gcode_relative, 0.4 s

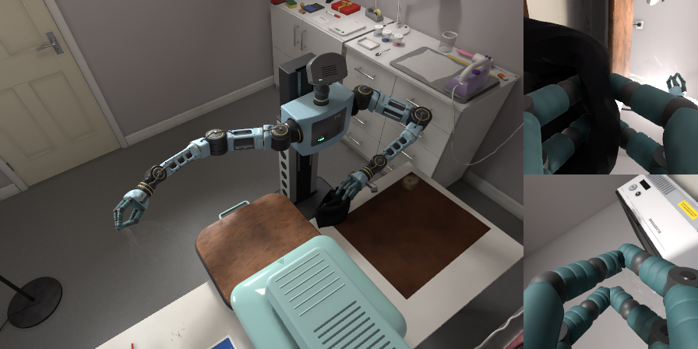R 160 -958 1060, 56 -82 -7, 37 33 -87, 0, tips 16 4 128, 19 12 134, -19 4 132, -19 -5 132. L 382 -144 849, 9 -98 -20, 2 -19 98, 1, tips 18 0 128, 19 -16 129, -19 -18 130, -19 0 128. Camera 995 -825 1991, -59 31 -74, 53 85 -7

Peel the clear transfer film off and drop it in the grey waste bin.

T1 G91 G1 X-22.9 Y-5.1 Z27.1 A-0.5 B0.2 C-3.8 S0.0
T2 G91 G1 X0.0 Y0.0 Z0.0 A0.0 B0.0 C0.0 S0.0
